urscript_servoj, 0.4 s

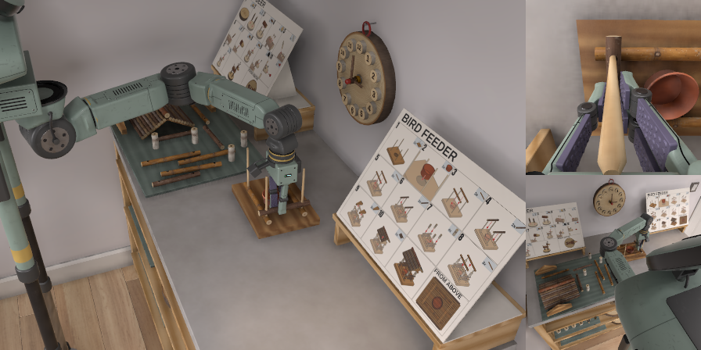R joints -13 97 88 83 84 93 112, 737 -279 61, 0 0 -100, 4 100 0, 14. Torso joints 604. Base. Camera 233 -1357 982, 32 76 -57, 92 -38 1
servoj([-0.2293, 1.6858, 1.5333, 1.4504, 1.4633, 1.6234, 1.9531])
rq_move(224)
set_torso([0.604])
set_base([0.000, 0.000, 0.0000])

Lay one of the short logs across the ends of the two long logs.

servoj([-0.2303, 1.6789, 1.5389, 1.4532, 1.4695, 1.6159, 1.9524])
rq_move(237)
